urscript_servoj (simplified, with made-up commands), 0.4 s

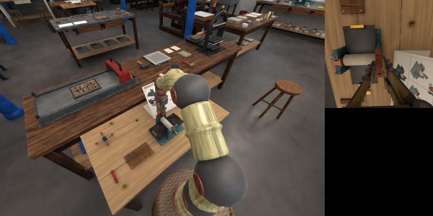R joints 14 3 53 72 1 52 65, 590 -135 158, 0 1 -100, 98 18 0, 17. Torso joints 276. Base. Head -29 48. Camera 48 152 906, 58 -32 -75, -48 -88 0
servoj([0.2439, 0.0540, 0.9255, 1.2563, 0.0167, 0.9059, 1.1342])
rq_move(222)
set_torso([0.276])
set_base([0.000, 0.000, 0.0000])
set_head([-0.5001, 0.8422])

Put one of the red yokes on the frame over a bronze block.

servoj([0.2422, 0.0629, 0.9334, 1.2563, 0.0135, 0.8870, 1.1401])
rq_move(254)
